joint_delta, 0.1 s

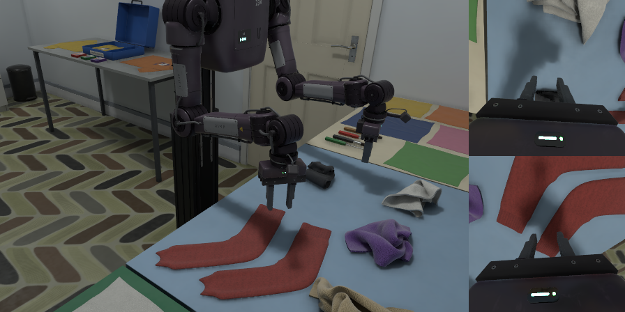R joints 1 4 5 104 13 -105 23, 450 -288 873, 0 0 -100, -66 -75 0, 41. L joints 20 -5 -15 84 4 -104 25, 535 102 891, 0 0 -100, 22 -98 0, 40. Torso joints 805. Base. Camera 855 -1029 1425, -54 72 -45, 79 61 2

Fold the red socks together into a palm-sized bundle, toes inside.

R500500501500500500499500 L501500498499500500501500 B500499500
